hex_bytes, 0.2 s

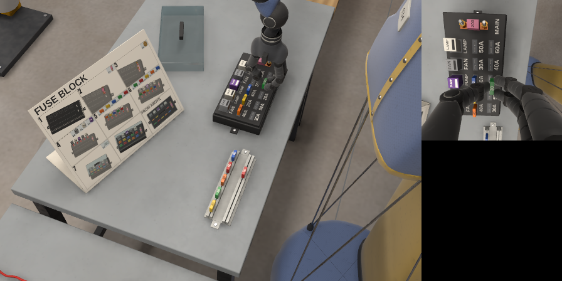R 173 1142 1048, 0 100 0, 92 0 -38, 5, tips 0 -14 177, 15 13 178, -15 14 178. Base. Camera 1251, 0 81 58, 100 0 0

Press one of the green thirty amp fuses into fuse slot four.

95070284E803805814FF7800800800800800800800800800800801802
